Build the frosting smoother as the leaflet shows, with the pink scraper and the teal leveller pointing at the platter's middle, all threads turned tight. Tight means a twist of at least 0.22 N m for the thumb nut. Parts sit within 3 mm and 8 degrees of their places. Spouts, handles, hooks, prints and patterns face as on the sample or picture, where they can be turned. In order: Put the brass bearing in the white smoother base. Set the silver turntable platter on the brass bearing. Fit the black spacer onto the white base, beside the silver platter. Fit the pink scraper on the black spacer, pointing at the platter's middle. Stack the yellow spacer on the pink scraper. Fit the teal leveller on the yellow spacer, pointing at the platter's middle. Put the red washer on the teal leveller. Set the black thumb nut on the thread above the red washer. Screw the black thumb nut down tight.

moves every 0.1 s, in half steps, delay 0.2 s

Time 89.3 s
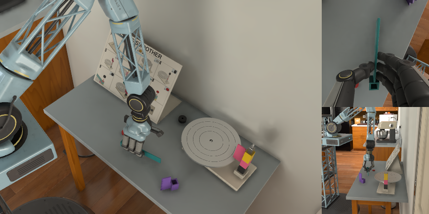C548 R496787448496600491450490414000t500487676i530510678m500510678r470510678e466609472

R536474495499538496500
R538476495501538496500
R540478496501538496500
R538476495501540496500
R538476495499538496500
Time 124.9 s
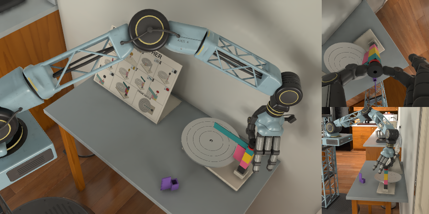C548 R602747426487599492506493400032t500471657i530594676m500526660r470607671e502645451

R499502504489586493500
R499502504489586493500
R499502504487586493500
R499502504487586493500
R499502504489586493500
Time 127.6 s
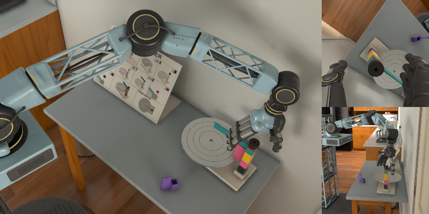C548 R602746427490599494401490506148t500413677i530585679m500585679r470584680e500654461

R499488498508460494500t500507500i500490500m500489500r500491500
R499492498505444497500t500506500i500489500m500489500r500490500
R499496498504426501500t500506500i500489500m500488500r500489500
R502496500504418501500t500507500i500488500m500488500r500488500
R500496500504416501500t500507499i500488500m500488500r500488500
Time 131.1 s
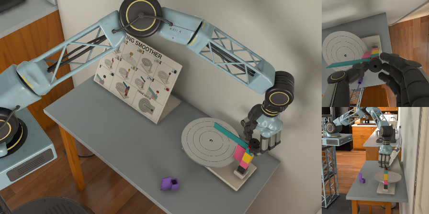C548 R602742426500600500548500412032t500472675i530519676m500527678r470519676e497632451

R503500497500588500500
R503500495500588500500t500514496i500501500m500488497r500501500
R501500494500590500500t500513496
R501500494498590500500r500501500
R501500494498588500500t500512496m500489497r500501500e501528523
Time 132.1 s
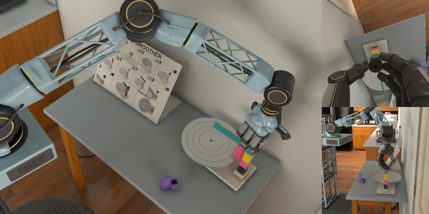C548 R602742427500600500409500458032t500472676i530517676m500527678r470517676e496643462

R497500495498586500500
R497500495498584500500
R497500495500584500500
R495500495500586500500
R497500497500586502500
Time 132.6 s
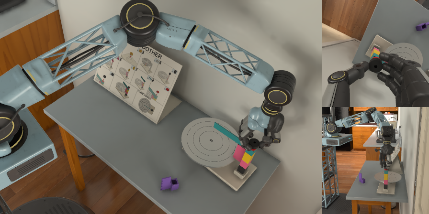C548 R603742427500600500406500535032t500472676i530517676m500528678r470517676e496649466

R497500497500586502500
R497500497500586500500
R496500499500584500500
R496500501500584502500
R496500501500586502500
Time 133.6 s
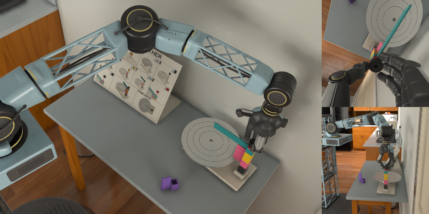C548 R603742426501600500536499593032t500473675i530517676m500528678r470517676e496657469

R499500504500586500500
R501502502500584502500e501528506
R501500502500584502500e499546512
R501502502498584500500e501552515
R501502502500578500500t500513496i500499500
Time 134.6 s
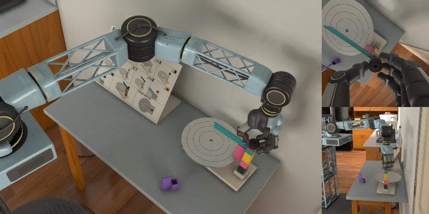C548 R602742426500600500598500480032t500472676i530517676m500527678r470517676e496669473

R504500501500498500500t500507498m500494499
R504500501500496500500t500500499m500499500
R502502500500490500500t500499500i500501500m500501500r500501500
R502502500500486500500
R502500500500476500500t500500499i500502500m500502500r500502500e502506499
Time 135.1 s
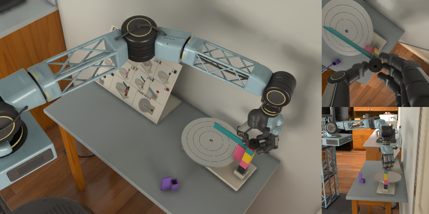C548 R602742426501600500598499481034t500470676i530517676m500527678r470517676e496669473

R500500500500464500500t500499500i500502500r500502500
R500500500500448500500t500496500i500506501m500505500r500506501
R500500500500434500500t500492500i500512501m500506499r500512501
R500500500500424500500i500513502m500504500r500513502e503460488
R500500500500420500500t500496500m500502500e499444485
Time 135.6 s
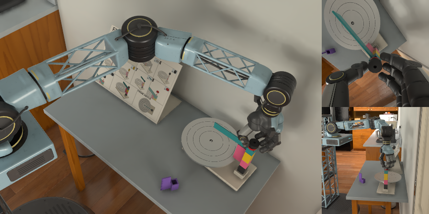C548 R603742426500600500599500516040t500468676i530521676m500531678r470521676e496669473

R500496502500418500500t500500501i500506501r500506501
R498498501500418500500t500501500
R500500502500418500500
R500498500500418500500t500501500
R498498500500418500500
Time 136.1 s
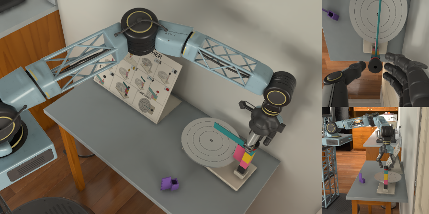C548 R603742426500600500561500579048t500463676i530533678m500534678r470533678e496660471

R498500500500418500500
R498500500500418500500
R500500500500418500500
R500500500500416500500
R500500500500414500500
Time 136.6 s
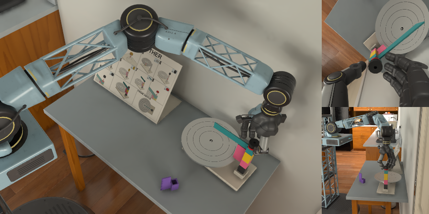C548 R602742426500600500489500599047t500464676i530534678m500534678r470534678e496656469

R500498500500416500500
R498498500500416500500
R498498500500416500500
R498500500500416500500
R500500500502416500500
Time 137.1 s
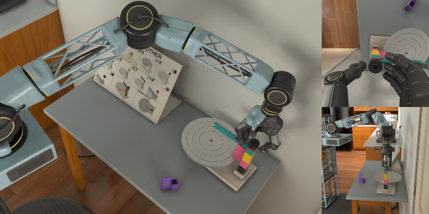C548 R602742426500600500421500562047t500464676i530534678m500534678r470534678e496651467

R500500498502414500500
R500498498500414498500
R500500500500416498500
R500498502500416500500
R500500498500416500500
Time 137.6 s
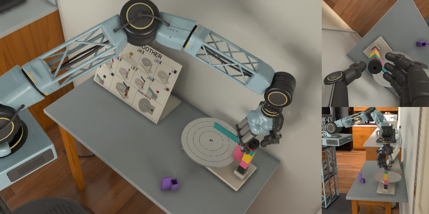C548 R602742426500600500401500487047t500464676i530534678m500534678r470534678e496646464

R500500498500416500500
R500498500500414500500
R500498500500412500500
R500500500500412500500
R500500500502414499500
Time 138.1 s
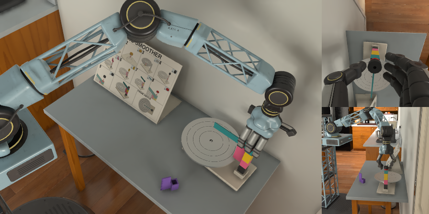C548 R602742426500600500441500420047t500464676i530534678m500534678r470534678e496642460

R500498500502414500500
R500500498500412500500
R502500500500412500500
R500498500500412500500
R500498500500412498500
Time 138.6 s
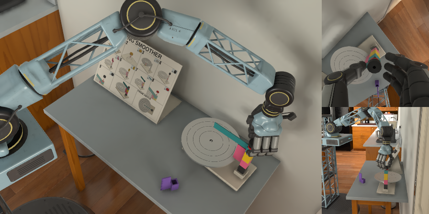C548 R603743426500600500519500402047t500464676i530534678m500534678r470534678e497636455

R500500502502412499500
R500500500500416500500
R500500498500424500500e503482472
R500498502500442500500
R500496500500470500500
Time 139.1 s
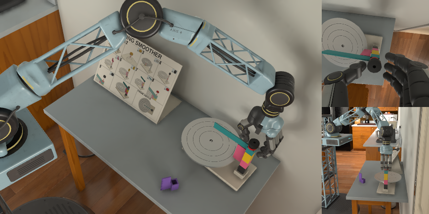C548 R603743426500600500584500445047t500464676i530534678m500534678r470534678e497631449

hold
R500502500
hold
hold
R498500500500502500500t500501500m500499500
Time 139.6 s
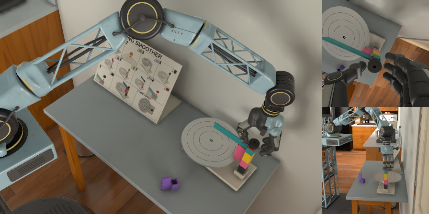C548 R603742426500600500593500463047t500464676i530534678m500534678r470534678e497629446

R498500501500506500500t500505500i500496501m500495500r500496501
R498498501500512500500t500508500i500493500m500492500r500493500
R500498500500522500500t500511500i500490500m500489500r500489500
R500500500500540500500t500503499i500499499m500498499r500498499
R500502500500558500500t500509497i500497499m500496499r500497499
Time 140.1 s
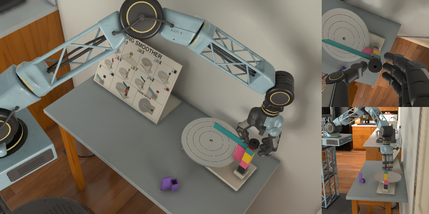C548 R602742426500600500590500457037t500468676i530529678m500529678r470530678e497629447

R500502500500574500500t500516494i500495498m500493497r500495498
R500500500500584500500t500520493i500491498m500490497r500492498
R500498498500586500500m500490497
R503498497500588500500t500519494i500494499m500487497r500494499
R503498497500588500500i500496499m500485496r500496499
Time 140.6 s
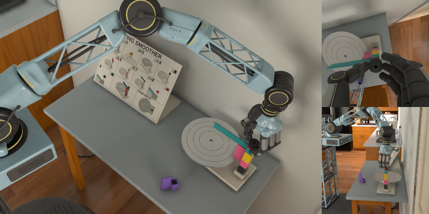C548 R602742427500600500548500412031t500473675i530521676m500528678r470521676e497632451

R501498494500588500500t500517494
R501500494500588500500t500515495i500499500m500485496r500499500
R500500494500588502500t500514495i500501500m500486496r500501500
R500500494500588502500t500513496i500502501m500487497e501530523
R498500493498590500500t500512496r500502501
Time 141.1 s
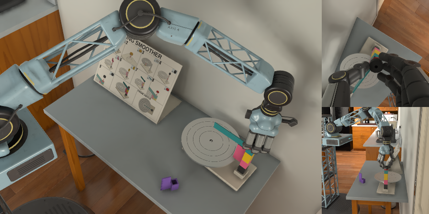C548 R602742427500600500469500405031t500474675i530517675m500528678r470517675e496638457

R498500493498590500500m500488497
R498500493500588500500
R498500493500586500500i500501500m500489497
R497500495500586502500t500512496
R495500495500586502500
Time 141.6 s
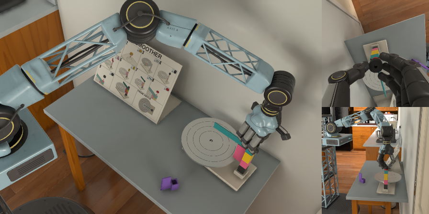C548 R602742427500600500409500458031t500473675i530518676m500527678r470519676e496644463

R495500495500584500500
R495500497500584500500
R495500497500584502500t500513496
R497500497500584502500
R496500499500586500500
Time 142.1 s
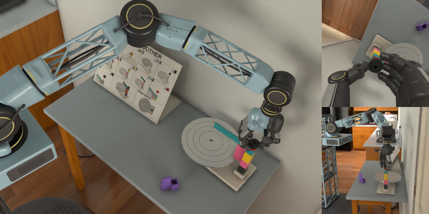C548 R603742427500600500406500535031t500472676i530519676m500527678r470519676e496649466

R494500499500586500500
R496502499500584502500
R496500501500584502500
R496500501500584500500
R496502501500584500500
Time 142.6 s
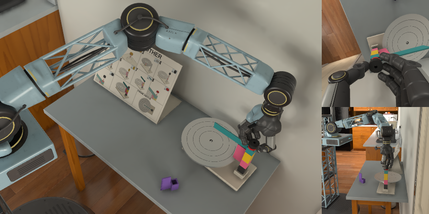C548 R603742426500600500459500591031t500473675i530519676m500528678r470519676e496654468

R498500501500584502500
R498500501500586502500
R498502501500586500500
R498502501500584500500
R500500502500584500500
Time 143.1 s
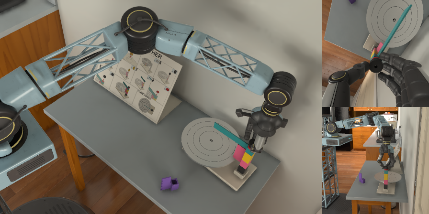C548 R602742426500600500536500593031t500473675i530519676m500528678r470519676e496658470

R500500502500584500500t500511496r500501500
R501502502500584500500
R501502502500584500500e502536509
R501502502500582500500e501552513
R501502502500578500500t500513496i500499500m500488497r500499500e502544509
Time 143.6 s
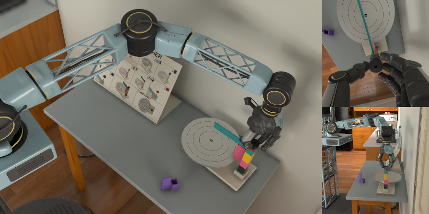C548 R602742426500600500591500541031t500473675i530519676m500528678r470519676e496661471

R502500500500572500500
R502502500500554500500t500514496m500487497
R502502500500528500500
Rt500513496m500488497
hold
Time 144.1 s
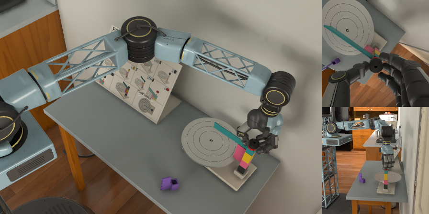C548 R602743426500600499598500481031t500473675i530518676m500528678r470519676e496670473

hold
R504502499502496500500t500507498m500493498
R504502499502494500500t500501500m500499500
R504500499500492500500t500499500i500501500m500501500r500501500
R502502500500486500500
R500502500500476500500t500500499i500502500m500502500r500502500
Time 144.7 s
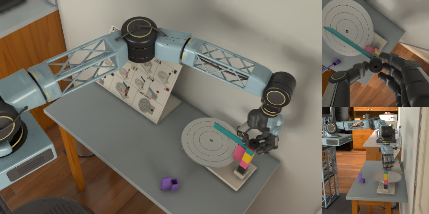C548 R602742426500600500598500481032t500472676i530518676m500528678r470519676e496670473

R500500498500464500500i500502500m500502500r500502500
R500500498500446500500t500496499i500505500m500505500r500505500
R500500500500432500500t500492500i500512501m500507500r500512501
R500500500500424500500t500491500i500512502m500505500r500512502e500462492
R500500502500418500500t500495501i500510502m500502500e499450489
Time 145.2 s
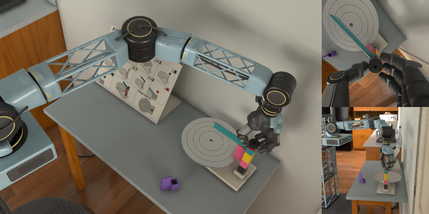C548 R602743426500600500600500509038t500469676i530521676m500531678r470521676e496669473

R500496500500416498500t500499500m500499500r500505501
R500500502500416500500
R500500502500416500500t500501500
R500500500500418500500i500501500r500501500
R499498498500418500500
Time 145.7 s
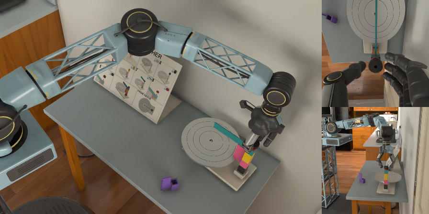C548 R602743426500600500566500575048t500463676i530533678m500535678r470533678e496660471

R498498500500416500500
R498498500500416500500
R498500500500418500500
R500500500500418500500
R500500500500418500500
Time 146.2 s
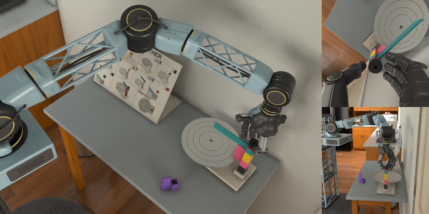C548 R602743426500600500494500600047t500463676i530534678m500534678r470534678e496656470

R500500500500416500500
R500500500500416500500
R500498500500418500500
R498498500502418500500
R498500500502416500500
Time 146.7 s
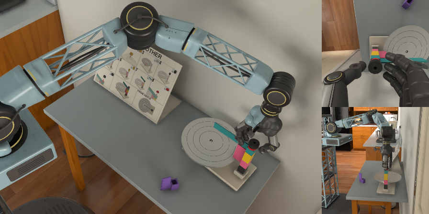C548 R602743426500600500426500567047t500463676i530534678m500534678r470534678e496652468

R500500500500416500500
R500498500500418498500
R500498500500418498500
R500500498500416500500
R500500500500414500500
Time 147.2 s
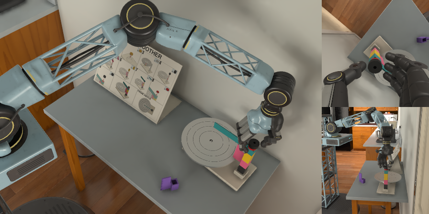C548 R602743426500600500400500495047t500463676i530534678m500534678r470534678e496647465

R500498500500414500500
R498498500500414500500
R500500498500414500500
R500500498500414500500
R500500500500412500500
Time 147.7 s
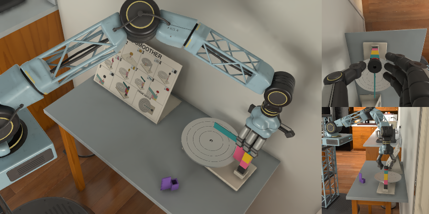C548 R602743426500600500434500425047t500463676i530534678m500534678r470534678e496642461

R500498502502412500500
R500498500502414500500
R500500498500414498500
R502500500500414498500
R500498502500416500500
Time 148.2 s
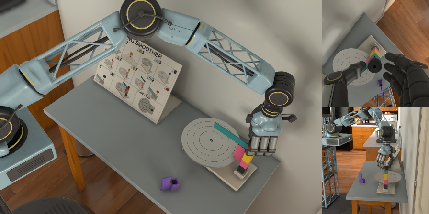C548 R602743426500600500509500400047t500463676i530534678m500534678r470534678e497637456

R500498500500422500500
R500500500500434500500
R500498500500462500500
R500500500
hold
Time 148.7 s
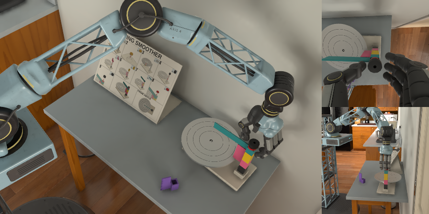C548 R602743426500600500574499433047t500463676i530534678m500534678r470534678e497632451

hold
R500500500500502500500t500502500i500498500m500497500r500498500
R500500500500504500500t500505500i500495500m500494500r500495500
R500500500500512500500t500508500i500491500m500491500r500491500
R500500500500522500500t500511500i500490500m500494500r500490500
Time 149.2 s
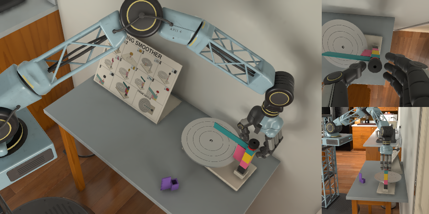C548 R602743426500600500577500436047t500464676i530534678m500534678r470534678e497632451

R500500500500540500500t500505500i500495500m500494500r500495500
R500500500500558500500t500501500i500499500m500499500r500499500
R500500500500576500500t500507497i500498499m500494498r500498499
R500500500500586500500t500515495i500494498m500491497r500494498
R500500500500588500500t500519493i500492497m500489496r500492497e499532531
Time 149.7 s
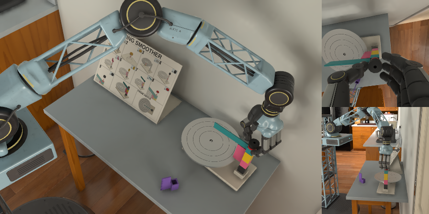C548 R602743426500600500555500417034t500470676i530525678m500527679r470524678e497634453

R500500498500586500500
R500500498500586500500t500518494i500495499m500487496r500495499
R499498496500586500500t500515495m500485496
R499498496500586502500i500499500r500499500
R499500496500586502500t500514495m500486496
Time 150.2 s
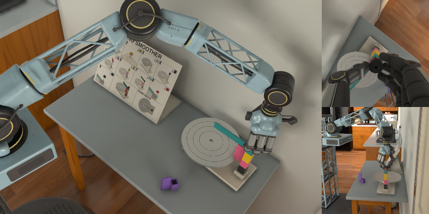C548 R602743427500600500478500402031t500473675i530517675m500528678r470517675e496640460

R497500495500586500500t500513496i500501501m500486497
R497498495498586500500t500512497m500487497r500501501
R497498497498586500500i500502501r500502501
R497500497500586500500t500512496m500488497
R497500497500586500500t500511496
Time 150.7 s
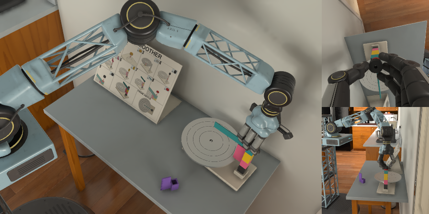C548 R602743427500600500415500448031t500473675i530517676m500527679r470516675e496646464

R497500497500586500500i500501500m500489497r500501500
R496500499500586500500t500510497i500501500r500501500
R496500499500586502500m500490497
R498500500500584502500
R498500500500584500500t500511497m500489497
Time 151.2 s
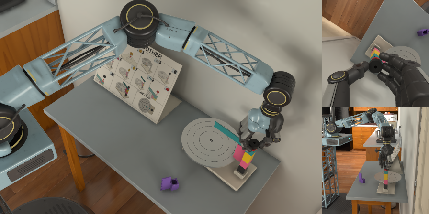C548 R602743427500600500403500525032t500472676i530518676m500527679r470518676e496650467

R498500500500584500500
R498500501500582500500
R498500501500582500500
R498500501500582500500
R500500502500582500500
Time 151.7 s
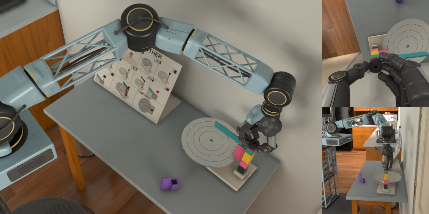C548 R603743426500600500449500586032t500472676i530518676m500527679r470518676e496655469

R500500502500582500500
R500502502500582500500
R500502502500582502500
R500500502500584500500
R501500502500584500500e503522505
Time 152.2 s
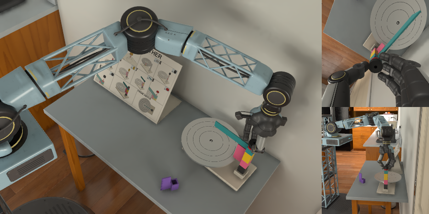C548 R602743426501600500523500597032t500472676i530518676m500527679r470518676e496659470

R501500502500582500500
R502502500500582500500
R502500500500582500500
R502502500500582500500e502538507
R502502500500580500500e501554511
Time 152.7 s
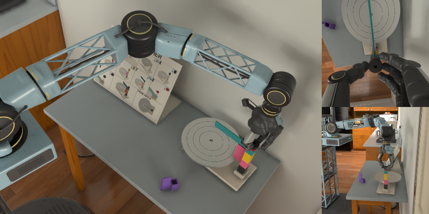C548 R602743426500600500585500553032t500472676i530518676m500527679r470518676e496663472

R502502500500574500500
R502502500500564500500
R502502499500540500500
hold
hold
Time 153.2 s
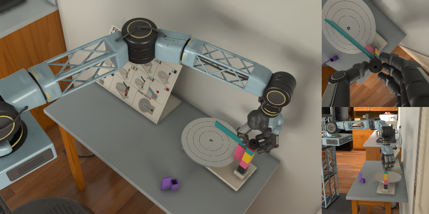C548 R602743426500600500599500486032t500472676i530518676m500527678r470518676e496671473

hold
R502500500500498500500t500505498m500495499
R502500499500496500500t500501500m500499500
R502502499500490500500t500499500i500501500m500501500r500501500
R502502500500484500500
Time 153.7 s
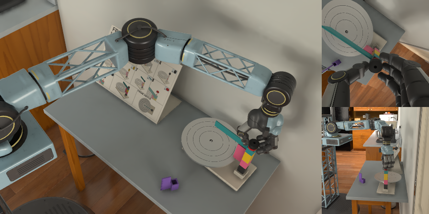C548 R602743426500600500598500480032t500471676i530518676m500527679r470518676e496671473

R500502500500476500500t500499500i500502500m500502500r500502500
R500500498500464500500i500502500r500502500
R500500498500446500500t500496499i500506500m500505499r500506500e500498498
R500500500500432500500t500492499i500512501m500507499r500512501
R500500502502426500500t500492499i500512501m500505499r500512501
